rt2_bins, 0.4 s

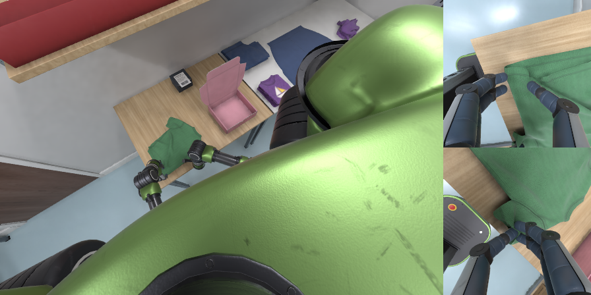R 337 -41 832, 41 -11 -91, 78 -48 41, 0, tips 0 -7 146, 12 4 147, -12 4 147. L 379 176 842, 0 0 -100, 96 -29 0, 32, tips 0 25 146, 12 -24 146, -12 -23 146. Base. Camera 74 -29 1709, 26 -18 -95, -56 -83 0

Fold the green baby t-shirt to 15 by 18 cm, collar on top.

0 128 128 128 128 128 128 255 128 128 128 128 128 128 128 128 128 120 127 121 128 126 136 191 128 128 128 128 128 128 128 128 128 128 128 128
